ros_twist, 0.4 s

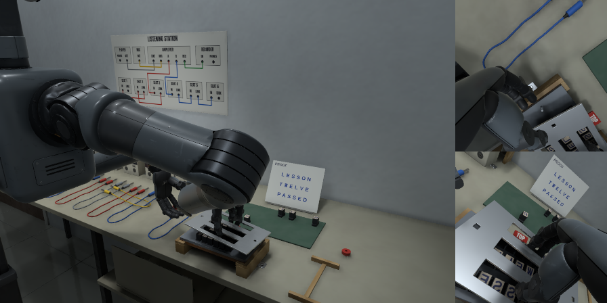R 437 -247 94, 0 0 -100, 100 1 0, 51, tips 16 15 123, 27 83 125, 6 83 125, -13 42 57. L 424 -93 125, 11 -86 -50, 5 -49 87, 46, tips 17 -16 124, 26 -78 125, 6 -78 125, -15 -79 121. Base. Camera -225 -776 607, 75 59 -31, 61 -79 -1

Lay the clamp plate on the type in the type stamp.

right_twist: {linear: {x: -0.007, y: 0.040, z: -0.001}, angular: {x: 0.00, y: -0.01, z: 0.24}}
right_gripper: {position: 0.036}
right_thumb: {thumb_x: 0.000, thumb_y: 0.000, thumb_z: 0.000}
right_index: {index_x: 0.000, index_y: 0.000, index_z: 0.000}
right_middle: {middle_x: 0.000, middle_y: 0.000, middle_z: 0.000}
right_ring: {ring_x: 0.000, ring_y: 0.000, ring_z: 0.000}
left_twist: {linear: {x: 0.000, y: 0.000, z: 0.000}, angular: {x: 0.00, y: 0.00, z: 0.00}}
left_gripper: {position: 0.046}
left_thumb: {thumb_x: 0.000, thumb_y: 0.000, thumb_z: 0.000}
left_index: {index_x: 0.000, index_y: 0.000, index_z: 0.000}
left_middle: {middle_x: 0.000, middle_y: 0.000, middle_z: 0.000}
left_ring: {ring_x: 0.000, ring_y: 0.000, ring_z: 0.000}
cmd_vel: {linear: {x: 0.000, y: 0.000}, angular: {z: 0.000}}
